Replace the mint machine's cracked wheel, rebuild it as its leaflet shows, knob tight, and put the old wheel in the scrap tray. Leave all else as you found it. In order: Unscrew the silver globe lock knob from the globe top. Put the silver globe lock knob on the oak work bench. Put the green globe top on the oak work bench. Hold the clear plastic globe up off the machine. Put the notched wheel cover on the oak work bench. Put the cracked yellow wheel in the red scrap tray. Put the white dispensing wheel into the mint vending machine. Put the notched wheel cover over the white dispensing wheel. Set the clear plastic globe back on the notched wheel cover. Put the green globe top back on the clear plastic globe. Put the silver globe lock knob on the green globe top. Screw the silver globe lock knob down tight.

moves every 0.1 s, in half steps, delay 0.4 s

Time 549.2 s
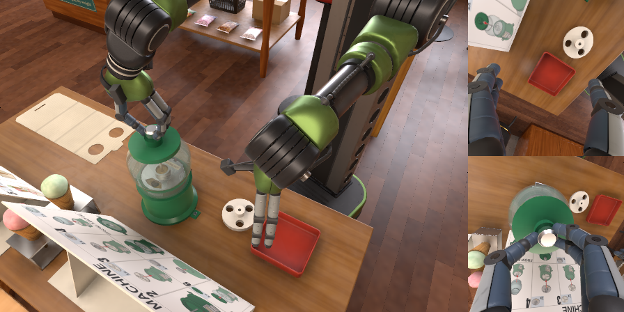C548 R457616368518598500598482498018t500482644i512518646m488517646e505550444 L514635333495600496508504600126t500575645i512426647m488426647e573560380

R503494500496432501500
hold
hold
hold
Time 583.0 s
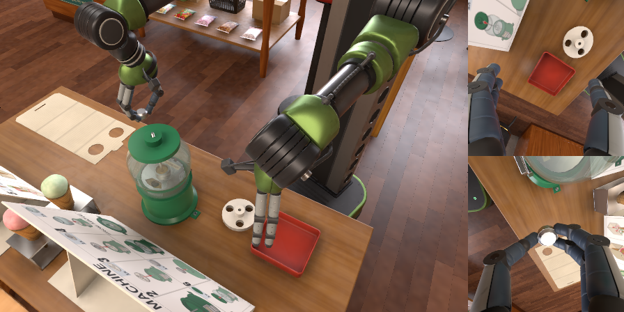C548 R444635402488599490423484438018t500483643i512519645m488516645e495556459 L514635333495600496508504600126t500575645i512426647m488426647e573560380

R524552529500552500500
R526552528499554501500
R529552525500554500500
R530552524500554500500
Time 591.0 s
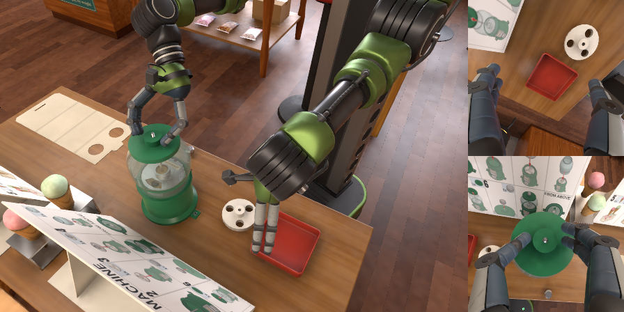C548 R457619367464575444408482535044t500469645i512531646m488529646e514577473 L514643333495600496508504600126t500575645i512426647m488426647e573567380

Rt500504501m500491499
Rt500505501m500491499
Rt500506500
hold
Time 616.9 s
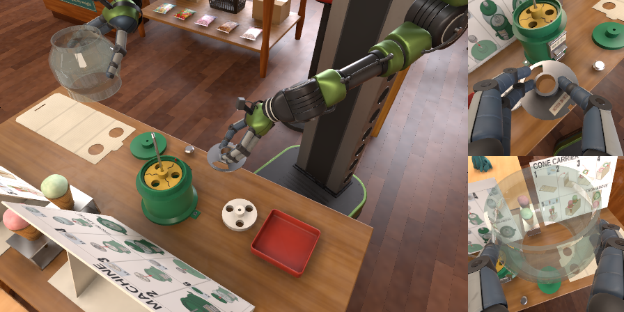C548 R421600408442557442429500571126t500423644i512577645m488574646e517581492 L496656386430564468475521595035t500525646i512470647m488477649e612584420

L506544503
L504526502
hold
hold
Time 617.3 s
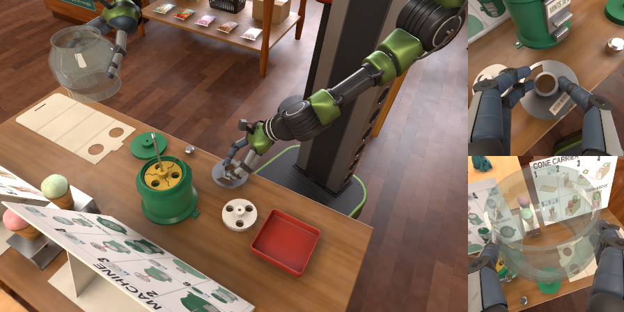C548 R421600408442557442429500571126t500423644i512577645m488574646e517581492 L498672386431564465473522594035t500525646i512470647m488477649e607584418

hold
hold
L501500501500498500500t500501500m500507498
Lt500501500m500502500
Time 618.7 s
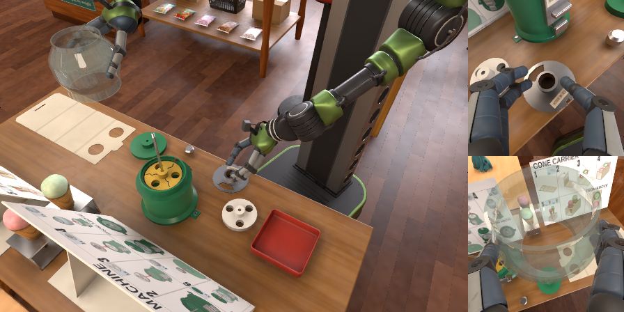C548 R421600408442557442429500571126t500423644i512577645m488574646e517581492 L500666387431564466474522594047t500531646i512466646m488469648e611584420

L413412456500508497500m500501500
L411416454499508499500
L408420454500510500500
L408428454500510500500
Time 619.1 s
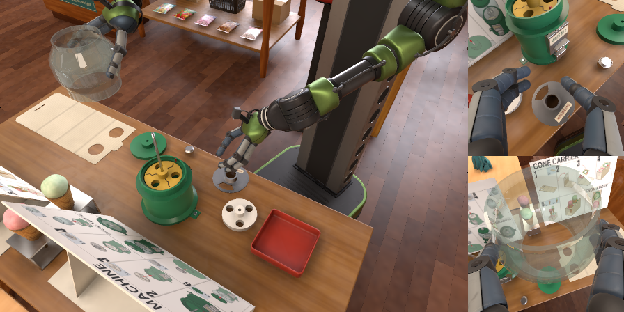C548 R421600408442557442429500571126t500423644i512577645m488574646e517581492 L490654383430564469478521595045t500531646i512469647m488469647e606584418

L415444459
L428464466500506497500
L453480478
hold
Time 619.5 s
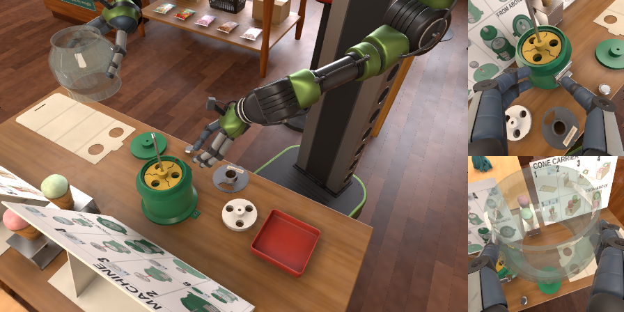C548 R421600408442557442429500571126t500423644i512577645m488574646e517581492 L474641375429565473483522596044t500531646i512470647m488470647e594582412

hold
hold
hold
hold
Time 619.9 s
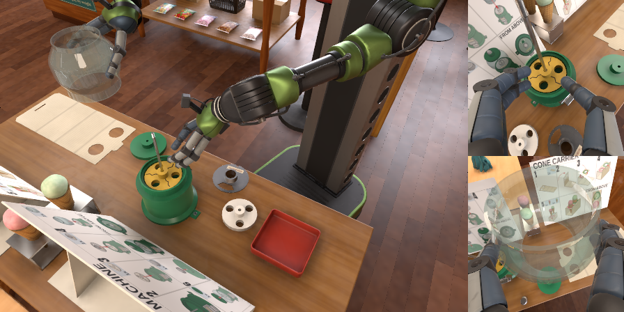C548 R421600408442557442429500571126t500423644i512577645m488574646e517582492 L466638371429566474485522596044t500531646i512470647m488470647e585580407

L485520492t500496500i500504500m500504500
L468540483t500496499i500502499m500503499
L460550480t500490498i500507499m500507499
L462548483t500498500i500501500m500502500
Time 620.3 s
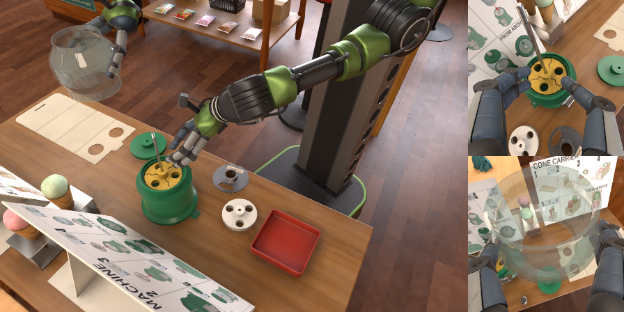C548 R421600408442557442429500571126t500423644i512577645m488574646e517582492 L466638371429566474485522596044t500531646i512470647m488470647e584579407

L471538489t500492498i500506499m500506499
L479528492t500503501i500500501m500499501
hold
hold
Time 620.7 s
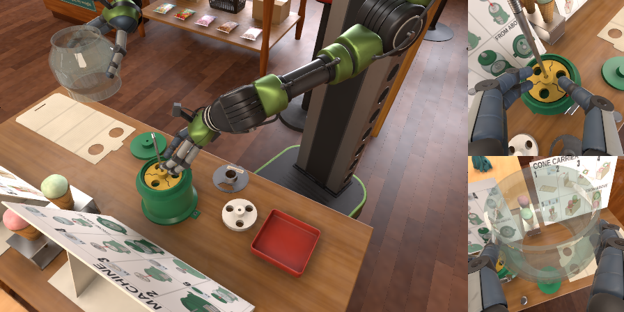C548 R421600408442557442429500571126t500423644i512577645m488574646e517581492 L460645368429566474485522596033t500524645i512474646m488475646e577576403

Lm500499500
hold
hold
Lt500492500m500506501
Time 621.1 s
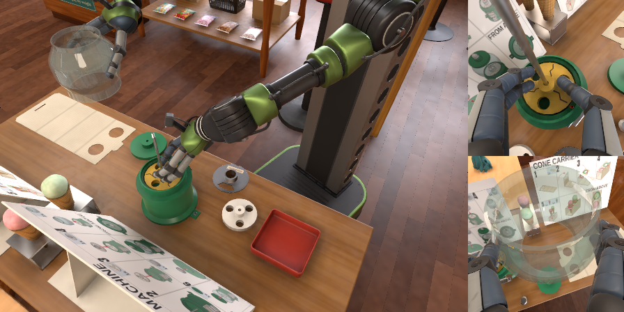C548 R421600408442557442429500571126t500423644i512577645m488574646e517582492 L458648368429566474485522596034t500526645i512475647m488475647e572574401

Lm500508500
Lm500508500
Lm500509499
Lm500509499
Lt500498500m500509498
Lt500496499
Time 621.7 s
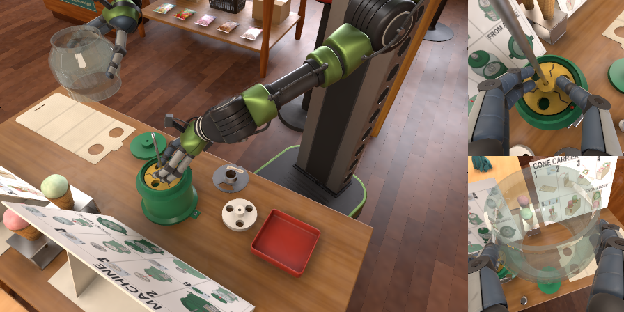C548 R421600408442557442429500571126t500423644i512577645m488574646e517582492 L458648368429566474485522596026t500521646i512475647m488480647e572574401

Lt500495499
Lt500493498
Lt500492497
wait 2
L503480500
L503458500
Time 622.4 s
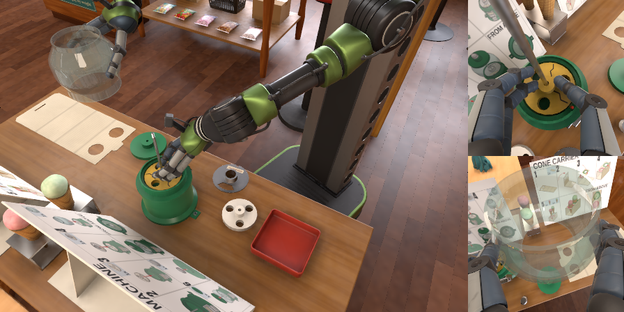C548 R421600408442557442429500571126t500423644i512577645m488574646e517582492 L458648368429566474485522596024t500520646i512475647m488483648e572574401

L500428500
L503406500
L503390500
L503380500
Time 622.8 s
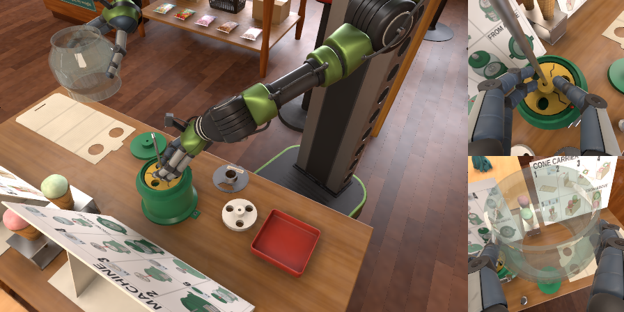C548 R421600408442557442429500571126t500423644i512577645m488574646e517582492 L457645368429566474485522596023t500518645i512475647m488482648e573574401

Rt500543508i500453508 L503378500
L503378500
L503386500
L503396500
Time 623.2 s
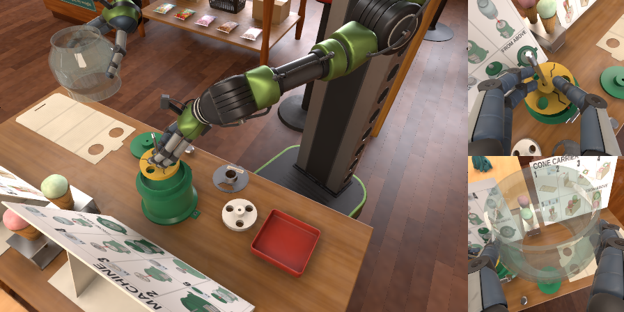C548 R421600408442557442429500571126t500423644i512577645m488574646e517582492 L458631368429566474485522596023t500518645i512475647m488482648e577576403

L503426500
hold
hold
hold
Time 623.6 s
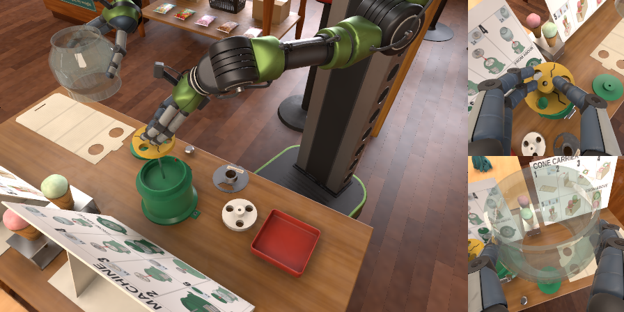C548 R421600408442557442429500571126t500423644i512577645m488574646e517582492 L457613368429566474485522596023t500518645i512475647m488482648e577577403

hold
hold
L534490490499494501500
L567486476500488500500
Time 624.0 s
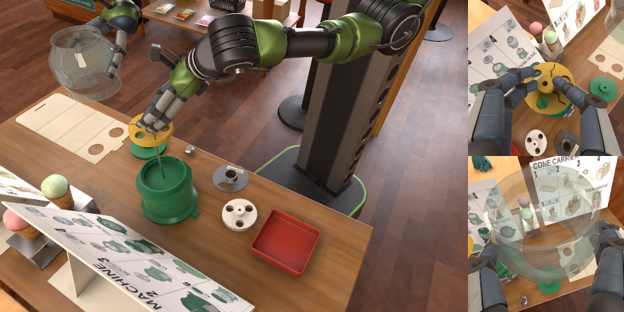C548 R421600408442557442429500571126t500423644i512577645m488574646e517582492 L457608368429566474485522596023t500518645i512475647m488482648e577577403

L599494463499480499500
L616506455499476499500
L622526452499474499500
L622540452499474499500
L618554454497474497500
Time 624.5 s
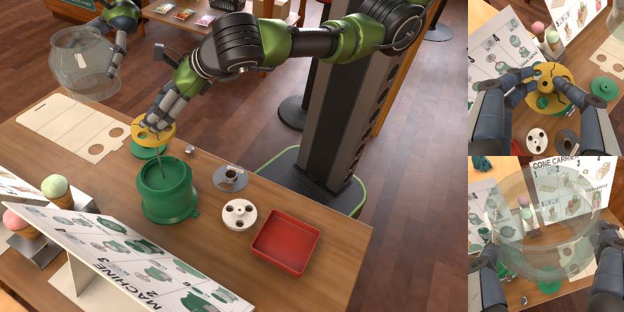C548 R421600408442557442429500571126t500423644i512577645m488574646e517582492 L465607365431566471481522596023t500518645i512475647m488482648e583579405

L613564458497474497500
L609572459497474497500
L608578460497472497500
L603582461497472497500
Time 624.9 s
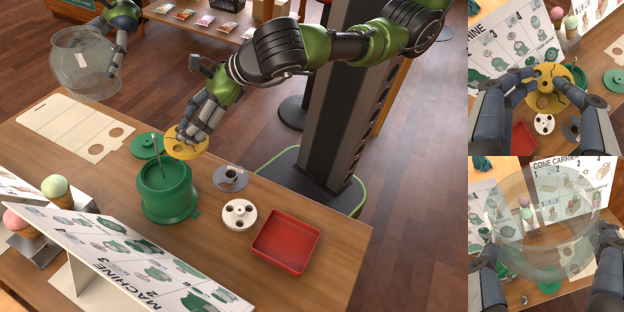C548 R421600408442557442429500571126t500423644i512577645m488574646e517582492 L481611358435566462470523592023t500518645i512475647m488482648e596582410

L602586463497472497500
L598590464497474497500
L596594465497474497500
L593598465497474497500
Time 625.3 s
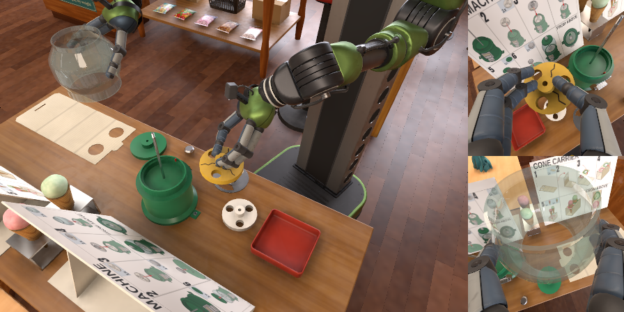C548 R421600408442557442429500571126t500423644i512577645m488574646e517581492 L500624350443567452456525586023t500518645i512475647m488482648e606584416

L590600465497474497500
L588602468499474499500
L580600472499474499500
L569592477499476499500
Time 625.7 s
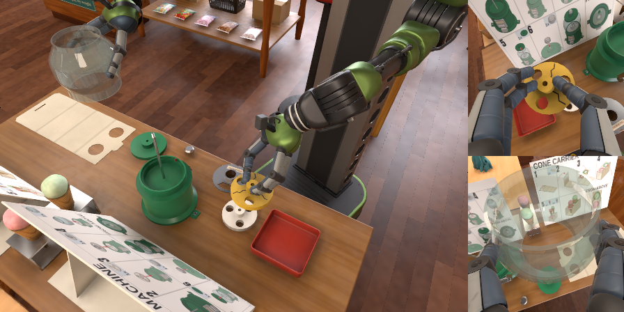C548 R421600408442557442429500571126t500423644i512577645m488574646e517581492 L512636345450567445446526580023t500518645i512475647m488482648e612584422

L552578482497480497500
L532554490
L517528495
hold
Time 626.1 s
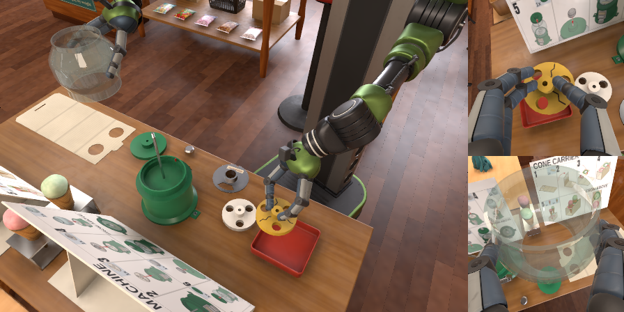C548 R421600408442557442429500571126t500423644i512577645m488574646e517581492 L527654339460567437435527571023t500518645i512475647m488482648e614584424

L504502502500498500500
hold
hold
L499520499501500499500
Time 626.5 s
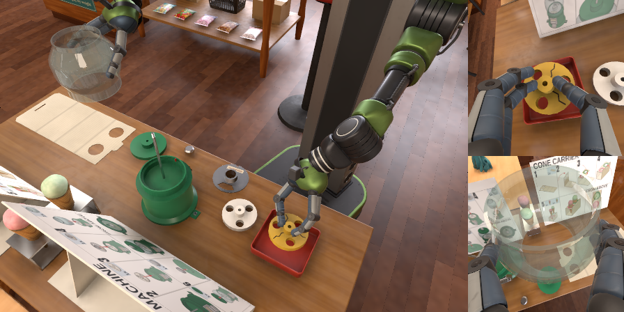C548 R421600408442557442429500571126t500423644i512577645m488574646e517581492 L531661337464567435431528567023t500518645i512475647m488482648e613584423

L496540496
L496552496
L497550497
L500540500
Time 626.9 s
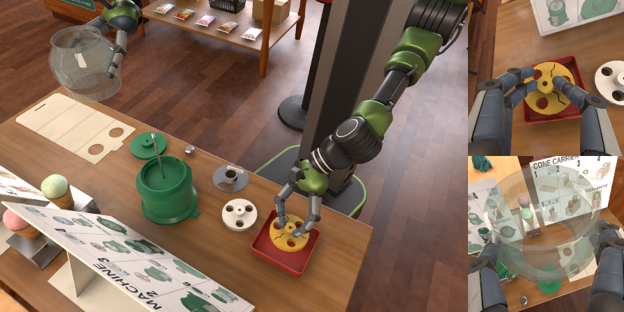C548 R421600408442557442429500571126t500423644i512577645m488574646e517581492 L531661337464567435431528566023t500518645i512475647m488482648e613584423

L503530500
L503518500
hold
hold
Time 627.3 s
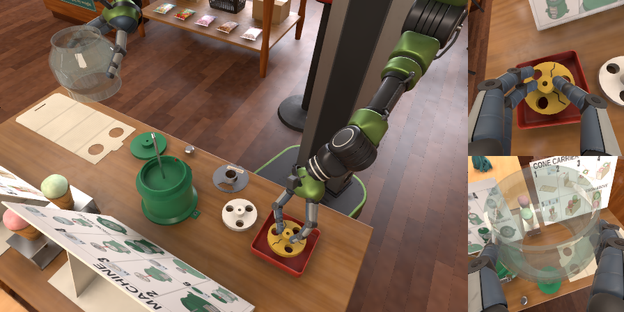C548 R421600408442557442429500571126t500423644i512577645m488574646e517581492 L530669336465567435431528567023t500518645i512475647m488482648e610584419

L501500501
hold
hold
hold
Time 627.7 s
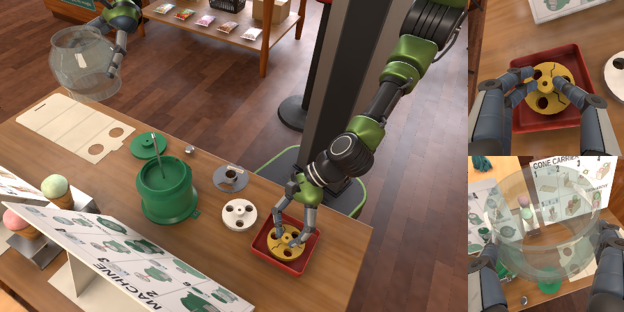C548 R421600408442557442429500571126t500423644i512577645m488574646e517581492 L530672336465567435431528567023t500518645i512475647m488482648e609584418

hold
L500498503
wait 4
Lt500501500m500504499
Ri500452508 L501500501500498500500t500499500m500501500
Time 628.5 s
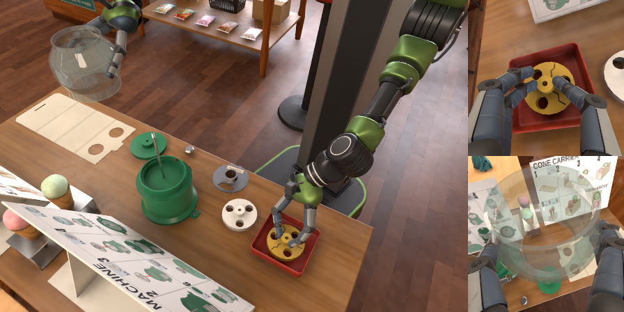C548 R421600408442557442429500571126t500423644i512577645m488574646e517581492 L530672337465567435431528567023t500518645i512475647m488482648e609584418

Lt500501500i500498500m500498500
L503496503500500500500t500502500i500497500m500497500
L509480513t500504500i500495500m500496500
L513462529t500506500m500492499
L504450551500506503500t500505500i500499500m500494499
L486446570501510504500i500503500m500497499
L459454585501516507500t500502500i500504500
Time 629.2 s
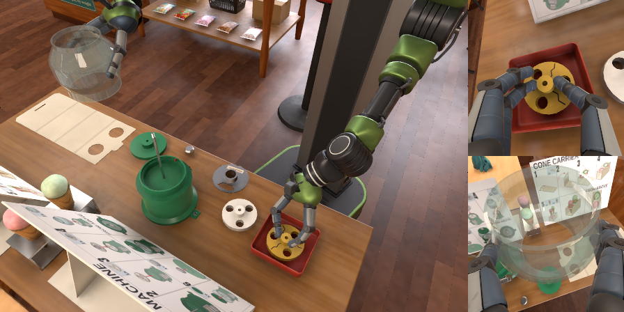C548 R421600408442557442429500571126t500423644i512577645m488574646e517581492 L530672337465567435431528566027t500520645i512473647m488479648e609584418

L437464591501520507500
L420476590503522509500
L413484586503522509500
L418498570503520509500
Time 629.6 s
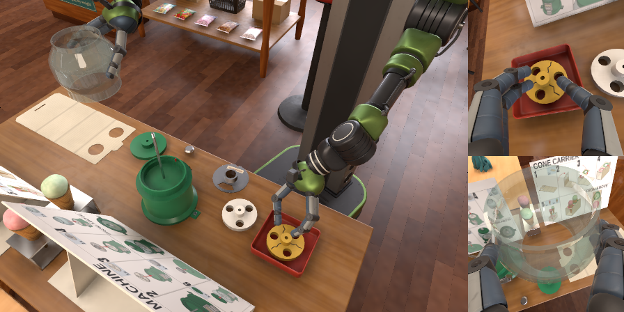C548 R421600408442557442429500571126t500423644i512577645m488574646e517581492 L530665344462567436433527569036t500525645i512472647m488474647e616583425

L429508550501516507500
L454510529501512504500
hold
hold
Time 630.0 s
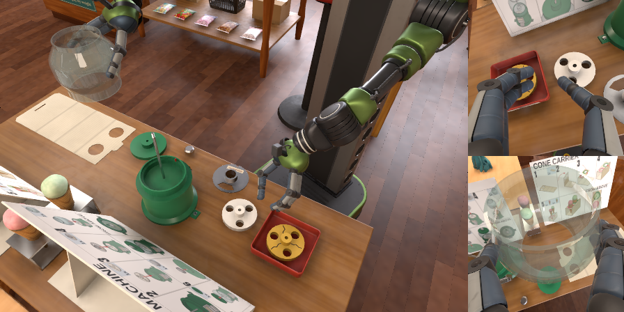C548 R421600408442557442429500571126t500423644i512577645m488574646e517581492 L518661358453566441439524576035t500526645i512474647m488474647e617583424

L500500503501502501500
hold
hold
hold
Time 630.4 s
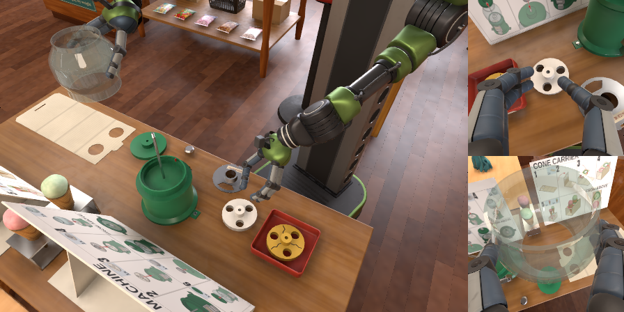C548 R421600408442557442429500571126t500423644i512577645m488574646e517581492 L510663363448565445444523579035t500526645i512474647m488474647e614584422

L489520485
L477540472
L470552465
L470550468
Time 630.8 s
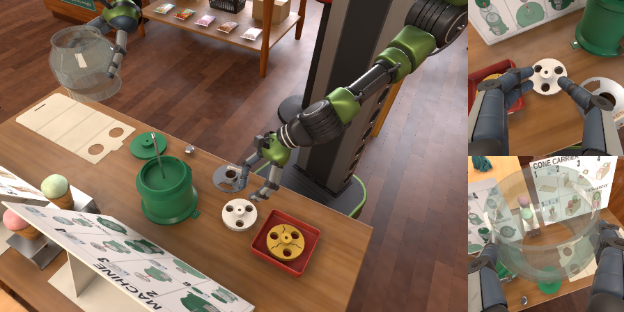C548 R421600408442557442429500571126t500423644i512577645m488574646e517581492 L510663363448565445444522580035t500526645i512474647m488474647e614584422

L478540474
L485528481
L493516490
hold
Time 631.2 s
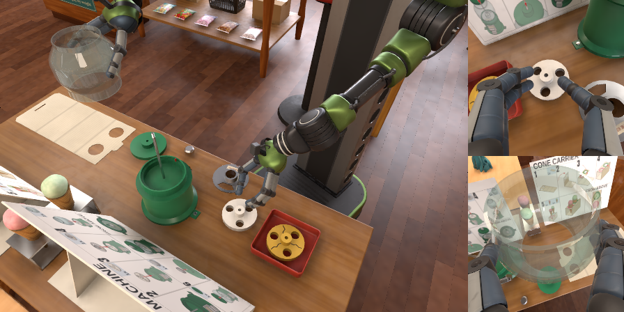C548 R421600408442557442429500571126t500423644i512577645m488574646e517581492 L506668359448565445444522580035t500526645i512474647m488474647e606584417

hold
hold
hold
Lt500493501m500506502
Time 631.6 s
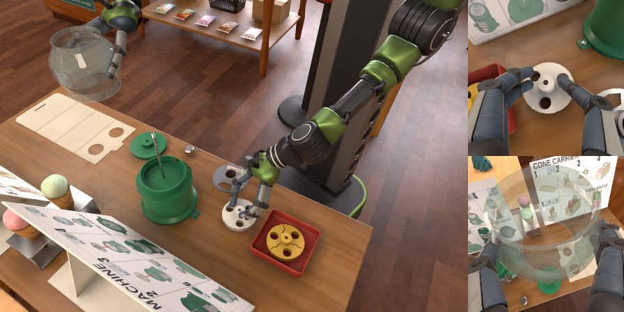C548 R421600408442557442429500571126t500423644i512577645m488574646e517581492 L504673356448565445444522580035t500526645i512474647m488474647e601583413

Lm500508500
Lt500494500m500509499
Lm500511498
Lm500510498
Lt500499500m500510498
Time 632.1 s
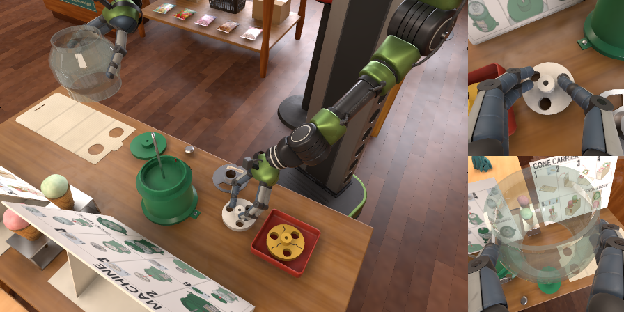C548 R421600408442557442429500571126t500423644i512577645m488574646e517581492 L503673356448565445444522580032t500523646i512474647m488476648e601583413

Lt500497500m500511497
Lt500495499m500511496
Lt500492498
Lt500490497
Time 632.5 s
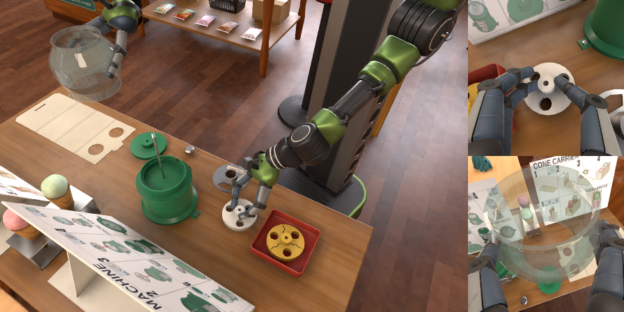C548 R421600408442557442429500571126t500423644i512577645m488574646e517581492 L503673356448565445444522580025t500521646i512474647m488485647e601583413

Lt500488496
hold
hold
L500476500500502500500
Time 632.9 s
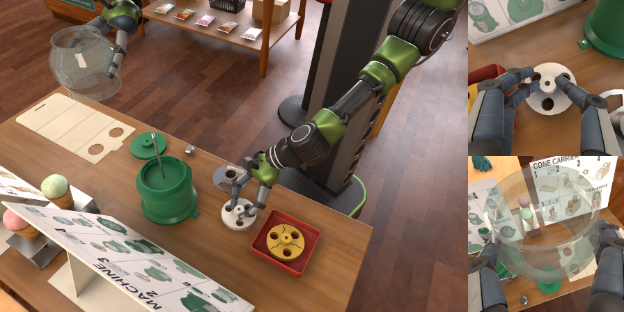C548 R421600408442557442429500571126t500423644i512577645m488574646e517581492 L503673356448565445444522580024t500521646i512474647m488486647e601583413

L500450500500504500500
L497416500500510500500
L497392503500516500500
L491374503500522500500
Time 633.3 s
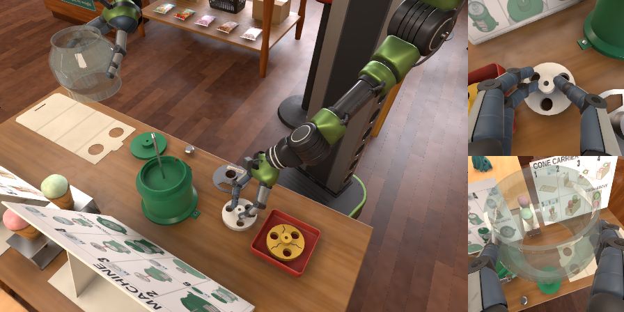C548 R421600408442557442429500571126t500423644i512577645m488574646e517581492 L503673356448565445444522580023t500519646i512474647m488485647e601583413

L487368504500524500500
L477366505500526500500
L467368506500526500500
L459370508499528501500
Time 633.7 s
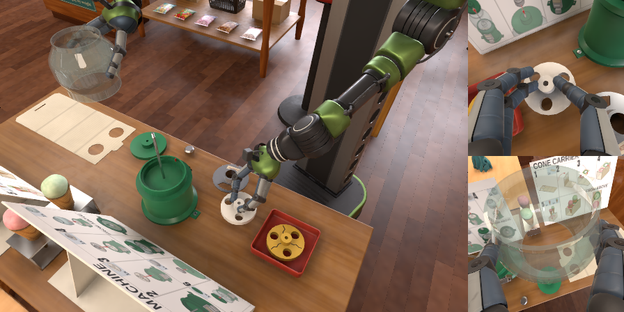C548 R421600408442557442429500571126t500423644i512577645m488574646e517581492 L503661356445566449449522583022t500519645i512474647m488484647e607584417

L450372511499528501500
L441378513500528500500
L433382516500526500500
L421390518500526500500
